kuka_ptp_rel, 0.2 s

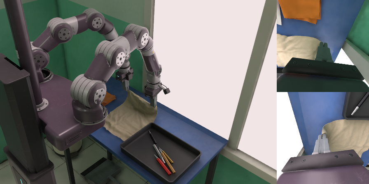R joints -8 54 17 82 0 22 -93, 515 -128 95, 7 1 -100, -98 -18 -7, 1. L joints -13 55 17 80 0 23 -76, 517 86 95, 8 -2 -100, 100 1 8, 1. Torso joints 811. Base. Camera -444 -913 1041, 60 56 -58, 69 -72 1

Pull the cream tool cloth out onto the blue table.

R: PTP_REL {A1 0.36, A2 5.84, A3 -1.80, A4 -6.31, A5 0.11, A6 2.76, A7 -0.47}
R: GRIP(0.0)
L: PTP_REL {A1 0.45, A2 6.04, A3 -2.04, A4 -6.51, A5 0.57, A6 3.38, A7 -0.98}
L: GRIP(0.0)
